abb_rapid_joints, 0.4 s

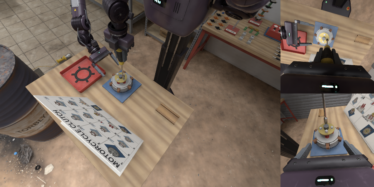R joints 76 73 -127 107 -14 34 -148, 341 -178 937, 0 84 -54, 100 0 0, 110. L joints 122 -1 -110 111 -59 23 30, 339 -69 1110, 1 -1 -100, -14 99 -1, 29. Torso joints 861. Base. Camera 611 255 1539, -38 -28 -88, -65 76 4
T_ROB_R: MoveAbsJ [76.1,73.4,-127.1,106.7,-13.8,34.0,-148.1], vmax, fine, tool0;
T_ROB_R: g_MoveTo 109.5;
T_ROB_L: MoveAbsJ [122.4,-0.8,-110.5,110.6,-58.8,22.6,30.1], vmax, fine, tool0;
T_ROB_L: g_MoveTo 29.1;
Set_torso [860.5];
Set_base [0.0,0.0,0.0];

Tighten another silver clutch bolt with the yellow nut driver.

T_ROB_R: MoveAbsJ [76.0,73.4,-127.1,106.7,-13.7,34.0,-148.2], vmax, fine, tool0;
T_ROB_L: MoveAbsJ [117.2,-0.1,-106.2,108.9,-66.0,19.9,78.8], vmax, fine, tool0;
T_ROB_L: g_MoveTo 0.2;
Set_base [0.0,0.1,0.0];
